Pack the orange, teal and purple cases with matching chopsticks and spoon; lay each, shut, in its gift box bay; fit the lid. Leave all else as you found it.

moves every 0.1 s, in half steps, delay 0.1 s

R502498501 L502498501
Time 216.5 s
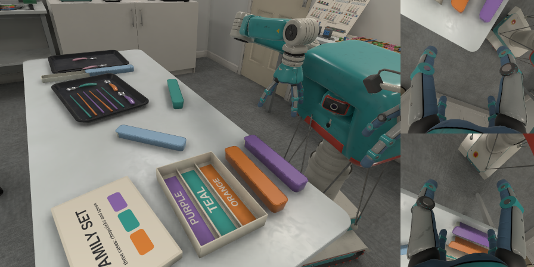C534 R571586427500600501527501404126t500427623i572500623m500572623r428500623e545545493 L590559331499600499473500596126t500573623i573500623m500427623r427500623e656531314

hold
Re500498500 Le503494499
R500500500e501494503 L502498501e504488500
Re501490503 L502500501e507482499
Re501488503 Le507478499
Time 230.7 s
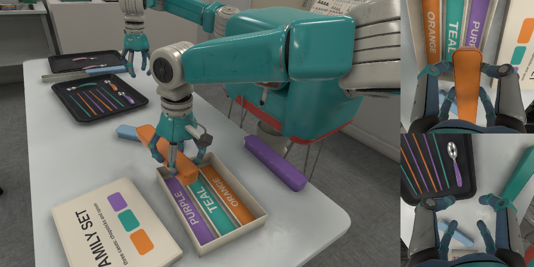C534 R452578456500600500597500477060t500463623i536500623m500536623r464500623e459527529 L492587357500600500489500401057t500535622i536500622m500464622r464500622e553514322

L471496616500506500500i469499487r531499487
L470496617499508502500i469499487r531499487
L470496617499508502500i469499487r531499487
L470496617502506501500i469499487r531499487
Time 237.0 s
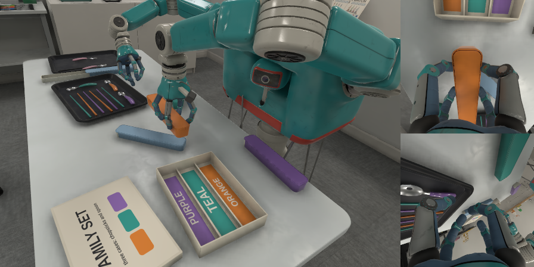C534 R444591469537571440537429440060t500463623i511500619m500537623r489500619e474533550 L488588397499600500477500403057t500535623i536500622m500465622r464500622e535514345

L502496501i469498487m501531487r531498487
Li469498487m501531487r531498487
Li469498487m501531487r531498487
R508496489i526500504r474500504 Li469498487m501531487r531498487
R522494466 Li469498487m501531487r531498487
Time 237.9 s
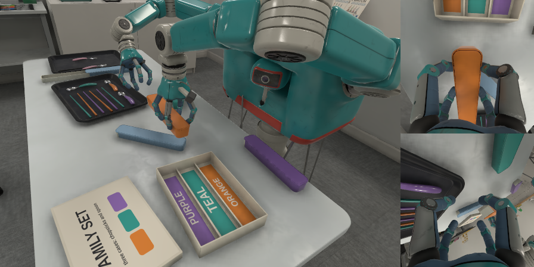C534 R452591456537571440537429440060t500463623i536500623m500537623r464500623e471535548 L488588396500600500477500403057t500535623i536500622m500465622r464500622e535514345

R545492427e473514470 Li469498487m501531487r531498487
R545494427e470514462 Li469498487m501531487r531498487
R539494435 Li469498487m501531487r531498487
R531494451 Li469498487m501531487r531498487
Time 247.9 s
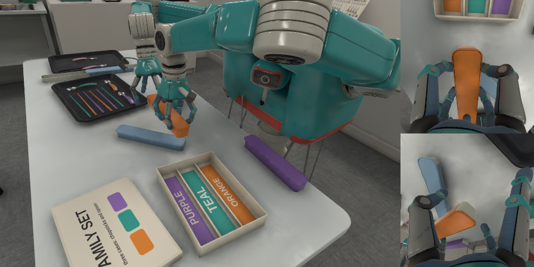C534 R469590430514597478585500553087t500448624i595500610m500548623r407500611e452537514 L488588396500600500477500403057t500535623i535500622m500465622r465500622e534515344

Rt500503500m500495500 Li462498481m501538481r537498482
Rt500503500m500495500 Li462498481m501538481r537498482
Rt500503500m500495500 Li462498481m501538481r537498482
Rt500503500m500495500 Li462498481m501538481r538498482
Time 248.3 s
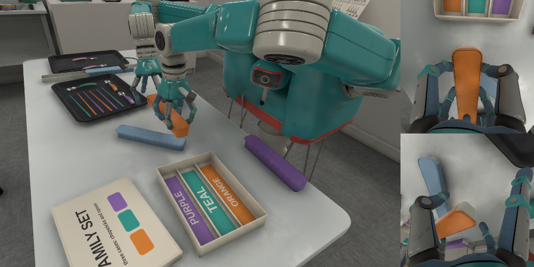C534 R469590430514597478585500553078t500452624i595500610m500543623r407500611e452537514 L488588396500600500477500403057t500535623i535500622m500465622r465500622e534515344

Rt500504500m500495500 Li462498481m501538481r538498482
Rt500504500m500495500 Li462498481m501538481r537498482
Rt500505500m500495500 Li462498481m502538481r537498482
Rt500505500m500494500 Li462498481m502538481r537498482
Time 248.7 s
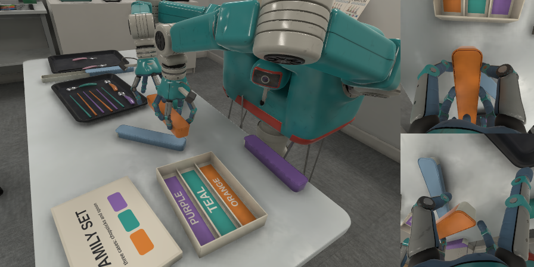C534 R469590430514597478585500553068t500456624i595500610m500537623r407500611e452537514 L488588396500600500477500403057t500535623i535500622m500465622r465500622e534515344

Rt500505500m500494500 Li462498481m502538481r538498482
Rt500506500m500494500 Li462498481m502538481r538498482
Rt500506500m500494500 Li462498481m502538481r537498482
Rt500506500m500494500 Li462498481m502538482r537498482
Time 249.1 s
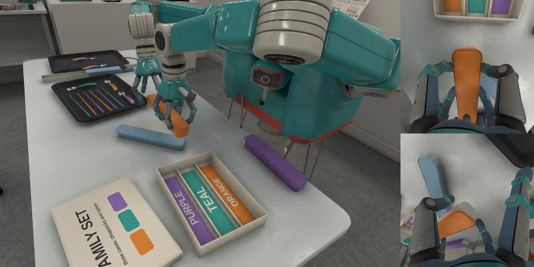C534 R469590430514597478585500553055t500462624i595500610m500531623r407500611e452537514 L488588396500600500477500403057t500535623i535500622m500465622r465500622e534515344

Rt500506500m500494500 Li462498481m502538482r537498482
Rt500506500m500494500 Li462498481m502538481r538498482
Rt500506500m500494500 Li462498481m502538481r538498482
Rt500506499m500499499 Li462498481m502537481r537498482
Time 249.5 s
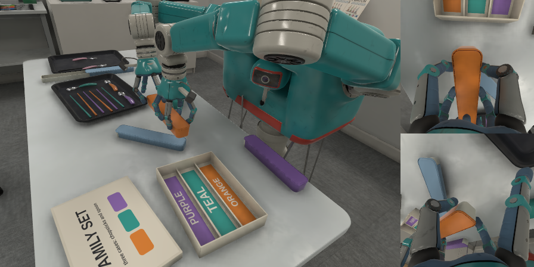C534 R469590430514597478585500553042t500470624i595500610m500525624r407500611e452537514 L488588396500600500477500403057t500535623i535500622m500465622r465500622e534515344

Rt500506499m500500499 Li462498481m502537482r538498482
Rt500506498i501500499m500490496 Li462498481m502537482r537498482
Rt500515493i499500501m500474487r500500499 Li462498481m502538482r537498482
R499498502t500524487i496500503m500462476r502500502 Li462498481m502538482r537498482
R498498504t500526485i494500505m500461473r504500504 Li462498481m502537482r537498482
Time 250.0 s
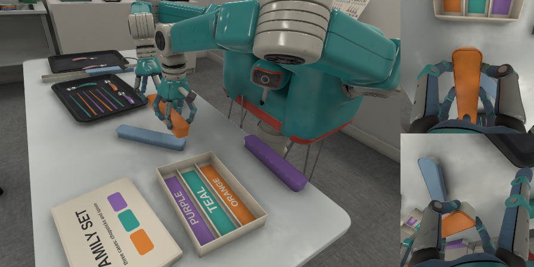C534 R469590430514597478585500553034t500475623i594500610m500523623r407500611e452537514 L488587396500600500477500403057t500535623i535500622m500465622r465500622e535515344

R497496505i494500504r505500503 Li462498481m502537481r538498482
R499496506t500520490i495500504m500469481r505500504 Li462498481m502537481r538498482
R498496508t500515493i494500504m500475487r506500504 Li462498481m502537482r538498482
R495496509t500511496i494500504m500480491r506500504 Li462498481m502537482r537498482
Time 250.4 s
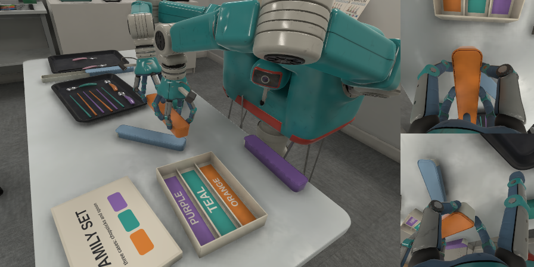C534 R468590431514597478585500553032t500476622i588500615m500521623r413500616e453537515 L488587397499600500477500403057t500535623i535500622m500465622r465500622e535515344

R494498511i496500503r504500503 Li462498481m502537482r537498482
R493498514i497500502m500480491r503500502 Li462498481m502537482r538498482
R493496512t500512495r501500500 Li462498481m502537482r538498482
Ri501500499r499500499 Li462498481m502537482r538498482
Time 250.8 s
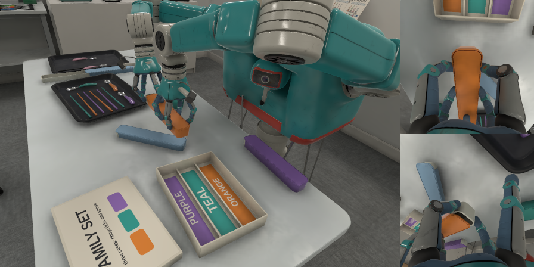C534 R466590433514597478585500553033t500475623i583500619m500521623r418500619e453537517 L488588396500600500477500403057t500535623i535500622m500465622r465500622e535515344

Ri501500499r499500499 Li462498481m502537482r538498482
Ri500500499r502500501 Li462498481m502537482r538498482
Ri498500501 Li462498481m502537482r538498482
R495498509i496500502r503500502 Li462498481m502537482r538498482
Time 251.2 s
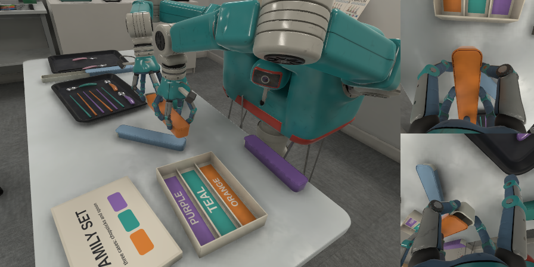C534 R466590434514597478585500553033t500475623i583500619m500521623r418500619e454537518 L488587396500600500477500403057t500535623i535500622m500465622r465500622e535515344

R487498525i495500503r503500501 Li462498481m502537482r538498482
R480496539 Li462498481m502537482r538498482
R478496542 Li462498481m502537482r538498482
R476498542i499500500r502500501 Li462498481m502537482r538498482
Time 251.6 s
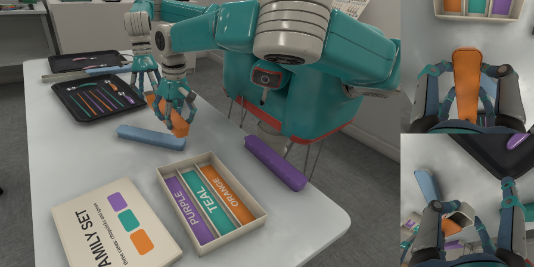C534 R463590438514597478585500553033t500475623i578500621m500521623r422500621e455536523 L488588396500600500477500403057t500535623i535500622m500465622r465500622e535515344

R476498542 Li462498481m502537482r537498482
R476498542 Li462498481m502537482r538498482
R476496542i499500500 Li462498481m502537482r538498482
R476496542 Li462498481m502537482r538498482
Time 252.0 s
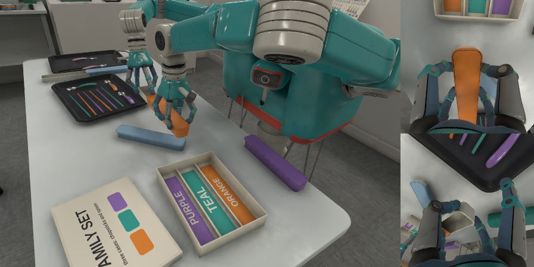C534 R457590447514596478585500553033t500475623i577500621m500521623r423500622e459535531 L488588396500600500477500403057t500535623i535500622m500465622r465500622e534515344

R479498541 Li462498481m502537482r538498482
R476498542 Li462498481m502537482r538498482
R476498542 Li462498481m502537482r538498482
R476496542 Li462498481m502537482r538498482
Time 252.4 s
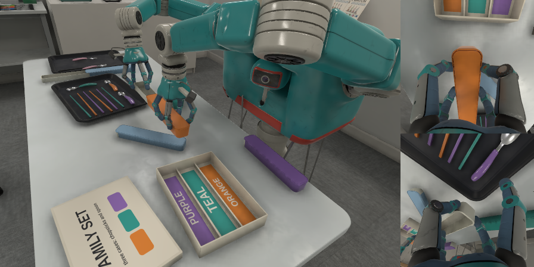C534 R452591456514596478585500553033t500475623i576500622m500521623r424500622e463533538 L488588396500600500477500403057t500535623i535500622m500465622r465500622e534515344

R476496542 Li462498481m502537482r538498482
R480498539 Li462498481m502537482r538498482
R482498534501500503500 Li462498481m502537482r538498482
R487496525 Li462498481m502537482r537498482
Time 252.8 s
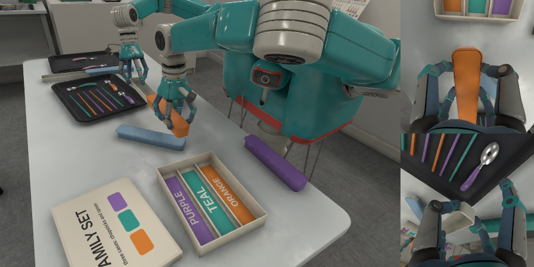C534 R446591465514596478585500553033t500475623i576500622m500521623r424500622e468531543 L488587396500600500477500403057t500535623i535500622m500465622r465500622e535515344

R493498514 L502496501500502500500i462498481m502537482r538498482
Li462498481m502537482r538498482
Li462498481m502537482r538498482
L502498501i462498481m502537482r538498482
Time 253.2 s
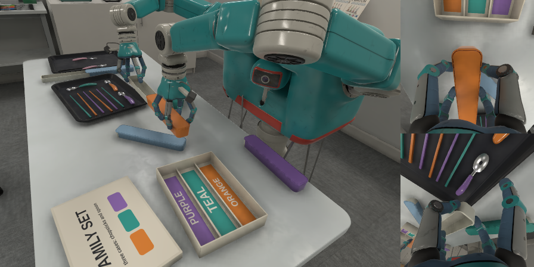C534 R444591468513597478585500553033t500475623i576500622m500521623r424500622e469530545 L488587396500600500477500403057t500535623i535500622m500465622r465500622e535515344

R502496501 Li462498481m502537482r538498482
Li462498481m502537482r538498482
Rt500510496m500484493r501500500 Li462498481m502537482r538498482
Rt500495503i499500501m500499501 Li462498481m502537482r538498482
Rt500475505i498500501m500521505r502500501 Li462498481m502537482r538498482
Rt500462503m500541503r502500501 Li462498481m502537482r538498482
Rt500462498i498500501m500546499 Li462498481m502537482r537498482
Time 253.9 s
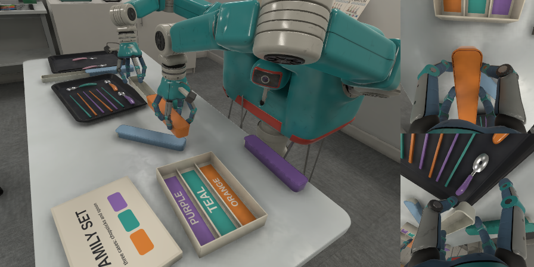C534 R444591468513597478585500553058t500460628i575500622m500531627r426500622e469530545 L488588396500600500477500403057t500535623i535500622m500465622r465500622e534515344

Rm500534495 L502496501500502500500i462498481m502537482r537498482
Rt500488496 Li462498481m502537482r538498482
Rt500494497 Li462498481m502537482r538498482
Li462498481m502537482r538498482
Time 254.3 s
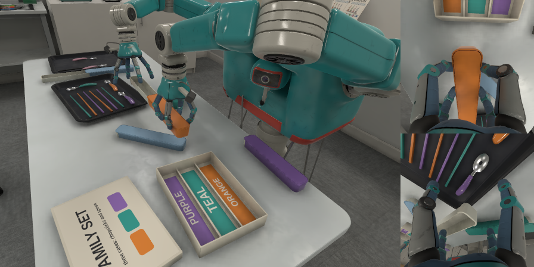C534 R444590468513597478585500553126t500429624i573500623m500571624r427500623e469530545 L488587396500600500476500403057t500535623i535500622m500465622r465500622e534515344

R500486504t500508499i491500500m500493499r509500500 Li462498481m502537482r537498482
R497464510t500513500i488500500m500489499r512500500 Li462498481m502537482r537498482
R493450512t500513501i489500500m500489500r511500500 Li462498481m502537482r538498482
R494446511t500509500i489500499m500489499r511500499 L502496501500498500500i462498481m502537482r538498482
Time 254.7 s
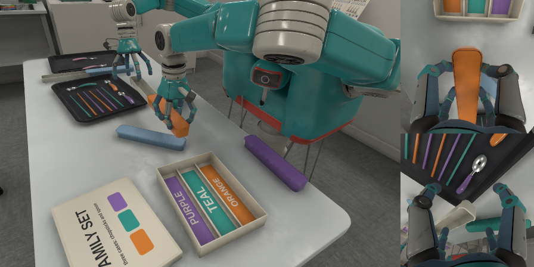C534 R444586470513597478585500553113t500437623i563500624m500563623r437500624e470529545 L488587396500600500476500403057t500535623i535500622m500465622r465500622e534515344

R496452507t500506500i489500500m500488500r511500500e504482497 Li462498481m502537482r538498482
R498464504t500505500i488500500m500488500r512500500 L500498500i462498481m502537482r537498482
R486480502503506499500t500505500i488500500m500488500r512500500 Li462498481m502537482r537498482
R465500498507516499500t500506500i488500500m500488500r512500500 Li462498481m502537482r538498482
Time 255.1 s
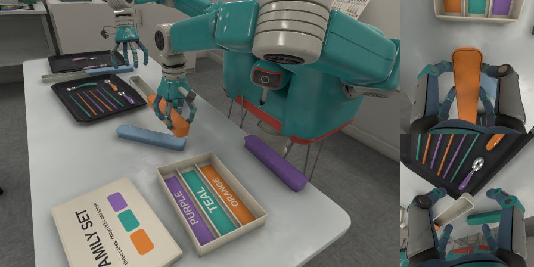C534 R442577471513597478585500553091t500445623i550500623m500550623r450500623e471525546 L488587396500600500477500403057t500535623i535500622m500465622r465500622e534515344

R440520493513526500500t500507500i488500500m500488500r512500500 Li462498481m502537482r538498482
R421534492517534502500t500508500i488500500m500488500r512500500 Li462498481m502537482r538498482
R409542493519540503500t500509500i488500500m500488500r512500500 Li462498481m502537482r537498482
R402548494520544506500t500509500i488500500m500488500r512500500 Li462498481m502537482r537498482
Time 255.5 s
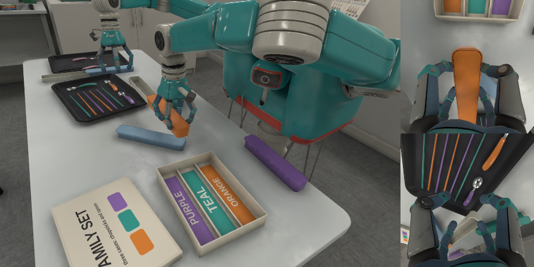C534 R427583469509599486594496533069t500454623i537500623m500536623r463500623e464530539 L488588396500600500477500403057t500535623i535500622m500465622r465500622e534515344

R404546493519542508500t500512500i488500500m500488500r512500500e463524433 Li462498481m502537482r538498482
R416538492514536507500t500512500i488500500m500488500r512500500 Li462498481m502537482r538498482
R436528493510528507500t500513500i489500500m500492500r511500500 Li462498481m502537482r538498482
R456520497508520506500t500513500i494500500m500494500r506500500 Li462498481m502537482r537498482
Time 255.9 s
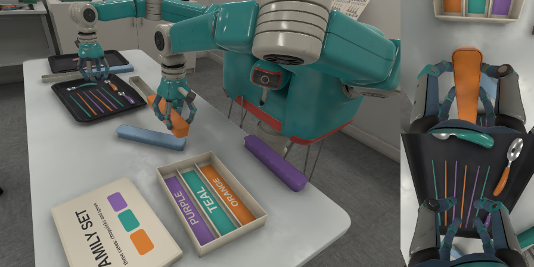C534 R407593468503600497600497504041t500468623i523500624m500523623r477500624e456536524 L488588396500600500477500403057t500535623i535500622m500465622r465500622e534515344

R473510499504512505500t500513500i496500500m500496500r504500500 Li462498481m502537482r537498482
R488502501503506504500t500507497i489500495m500488495r511500495 Li462498481m502537482r538498482
Rt500503500i498500500m500498500r502500500 Li462498481m502537482r538498482
R500498500t500506498i492500497m500493497r507500497 Li462498481m502537482r538498482
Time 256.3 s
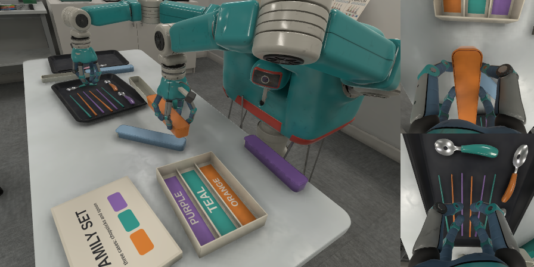C534 R402595467500600500600500495019t500481622i514500622m500514622r486500622e454538518 L488588396500600500477500403057t500535623i535500622m500465622r465500622e534515344

Rt500512495i487500493m500487493r513500493 Li462498481m502537482r537498482
Rt500500501i504500501m500503501r497500501 Li462498481m502537482r537498482
Ri508500503 Li462498481m502537482r538498482
R507508499t500494503 Li462498481m502537482r538498482
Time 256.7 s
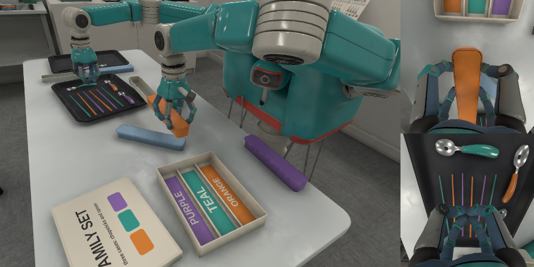C534 R402595467500600500600500495010t500487621i510500620m500511620r490500620e454538518 L488588396500600500477500403057t500535623i535500622m500465622r465500622e534515344

R516530495r495500502 Li462498481m502537482r538498482
R522544493m500502501 Li462498481m502537482r537498482
R523548492 Li462498481m502537482r537498482
R517544493 Li462498481m502537482r538498482
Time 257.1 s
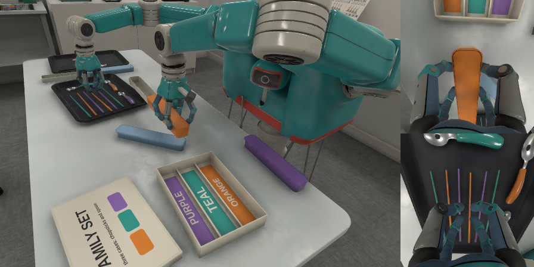C534 R405603466500600500600500495020t500483623i517500623m500517623r483500623e454541519 L488588396500600500477500403057t500535623i535500622m500465622r465500622e534515344

R508534497 Li462498481m502537482r538498482
R502520501 Li462498481m502537482r538498482
R502506501 Li462498481m502537482r537498482
R502502501 Li462498481m502537482r537498482
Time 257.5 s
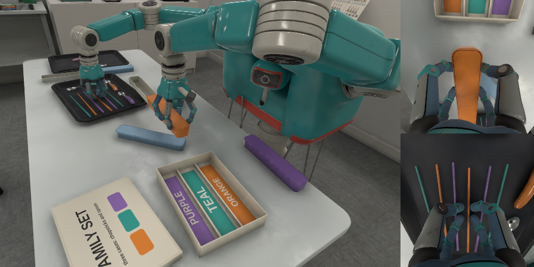C534 R407609465499600500600501495020t500483623i517500623m500517623r483500623e454544519 L488587396500600500477500403057t500535623i535500622m500465622r465500622e534515344

Li462498481m502537482r538498482
Li462498481m502537482r538498482
Rt500505500i496500500m500496500r505500500 Li462498481m502537482r538498482
Li462498481m502537482r537498482
Rt500505500i496500500m500496500 Li462498481m502537482r537498482
Rt500505500i496500500m500496500r505500500 Li462498481m502537482r538498482
Rt500505500i496500500m500496500r504500500 Li462498481m502537482r538498482
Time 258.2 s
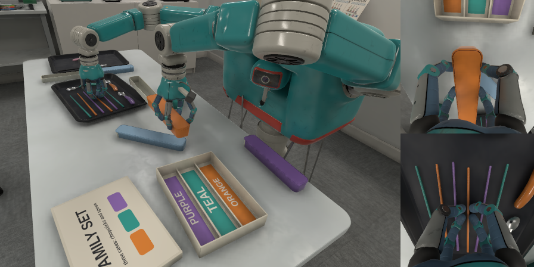C534 R407609465499600500600501495012t500488623i514500623m500513623r487500623e454544519 L488588396500600500477500403057t500535623i535500622m500465622r465500622e534515344

Rt500505500i496500500m500496500r505500500 Li462498481m502537482r538498482
Rt500505500i496500500m500496500r505500500 Li462498481m502537482r537498482
Rt500499500i495500500m500501500r505500500 Li462498481m502537482r537498482
Rt500504497i495500497m500495497r505500497 Li462498481m502537482r538498482
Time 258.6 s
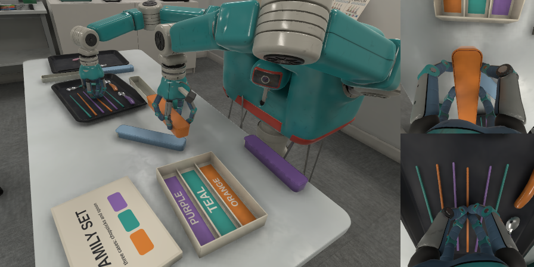C534 R406609465499600500600501495005t500492624i510500623m500510623r491500624e454544519 L488588396500600500477500403057t500535623i535500622m500465622r465500622e534515344

Rt500506496i492500495m500491495r508500495 Li462498481m502537482r538498482
R502498501 Li462498481m502537482r538498482
R502486501 Li462498481m502537482r537498482
R502476501t500506497i492500496m500492496r509500495 L502496501i462498481m502537482r537498482
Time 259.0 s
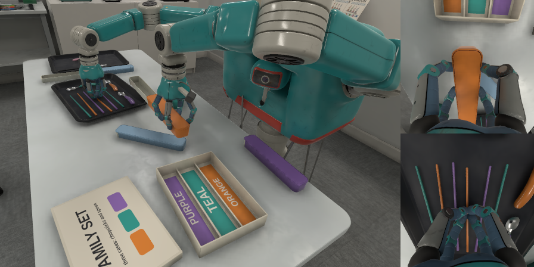C534 R407609465500600500600500495002t500494622i508500622m500508622r492500623e454544519 L488588396500600500477500403057t500535623i535500622m500465622r465500622e534515344

R502472501i491500495m500491495r511500494 Li462498481m502537482r538498482
R502480501t500507496i490500494m500489494r512500493 Li462498481m502537482r538498482
Rt500508495i489500493m500488493r513500492 Li462498481m502537482r538498482
Rt500509494i488500492m500487492r514500491 Li462498481m502537482r537498482
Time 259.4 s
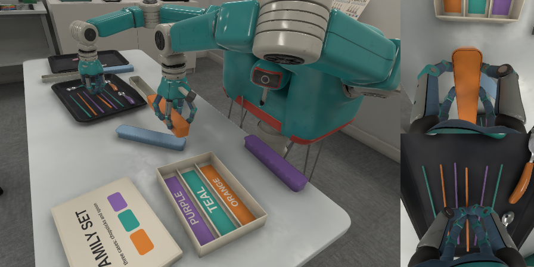C534 R407605465500600500600500495001t500494622i508500622m500508622r492500623e454542520 L488587396500600500477500403057t500535623i535500622m500465622r465500622e534515344

Rt500510494i486500491m500486491r516500490 Li462498481m502537482r537498482
R502496501t500511494i485500491m500485491r517500489 Li462498481m502537482r538498482
R502482501t500512493i484500490m500483490r518500488 Li462498481m502537482r538498482
R502456501t500512492i483500489m500482489r519500487 Li462498481m502537482r538498482
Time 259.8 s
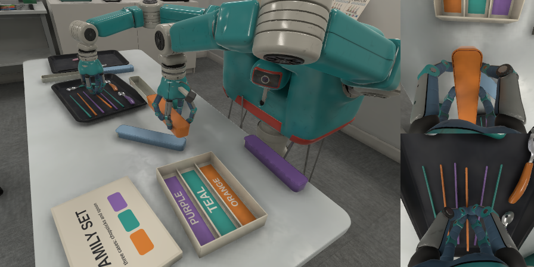C534 R407605465500600500600500495001t500494623i508500622m500508622r492500623e454542520 L488587396500600500477500403057t500535623i535500622m500465622r465500622e534515344

R507432499500502500500t500513491i482500488m500481488r520500486e503466504 Li462498481m502537482r537498482
R519416499t500514491i481500487m500480487r521500485e503454506 Li462498481m502537482r538498482
R547416497504504502500e510460519 Li462498481m502537482r538498482
R582426495509510505500e516462529 Li462498481m502537482r538497482
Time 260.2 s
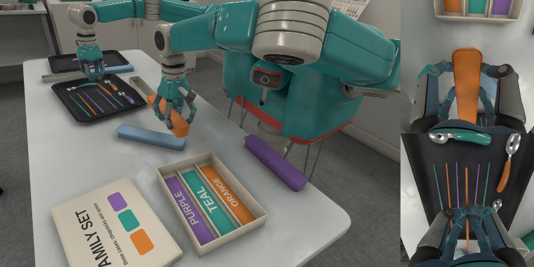C534 R409590465499600501600501494001t500494622i508500622m500508622r492500623e455535521 L488587396500600500477500403057t500535623i535500622m500465622r465500622e534515344

R607436495512514507500 Li462498481m502537482r538497482
R618444494511514508500 Li462498481m502537482r538497482
R616452493510514507500 Li462498481m502537482r537497482
R607460493511514506500 Li462498481m502537482r537497482
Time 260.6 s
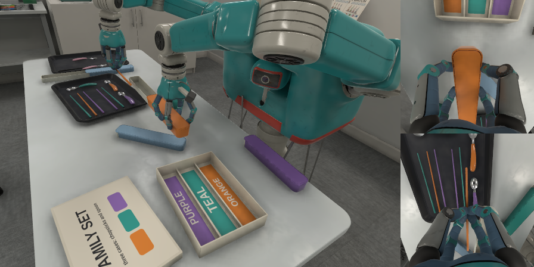C534 R432577464493599509599508485001t500494622i508500622m500508622r492500623e459527528 L488587396500600500477500403057t500535623i535500622m500465622r465500622e534515344

R582480495509510505500 Li462498481m502537482r538497482
R545512496504506502500 Li462498481m502537482r538497482
R519524499 Li462498481m502537482r538497482
R507514499 Li462498481m502537482r537497482
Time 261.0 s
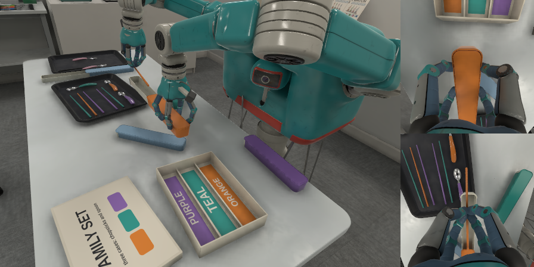C534 R447575464490598514597513479001t500494622i508500622m500508622r492500623e460525528 L488587396500600500477500403057t500535623i535500622m500465622r465500622e534515344

R503502499 Li462497481m502537482r537497482
R502500501 Li462497481m502537482r537497482
Li462497481m502537482r538497482
Li462497481m502537482r538497482
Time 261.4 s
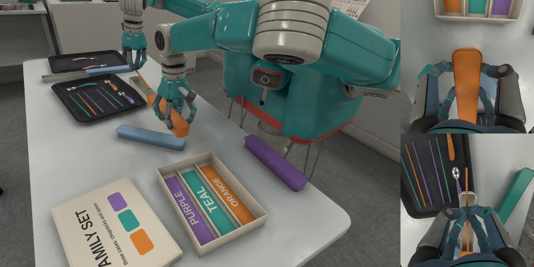C534 R447577464491599514597512479001t500494622i508500622m500508622r492500623e459526528 L488587396500600500477500403057t500535623i535500622m500465622r465500622e534515344

Li462497481m502537482r537497482
R504506500502502501500 Li462497481m502537482r537497482
R507522499 Li462497481m502537482r537497482
R512532495502502501500 Li462497481m502537482r537497482
R516532490502502501500 Li462497481m502537482r537497482
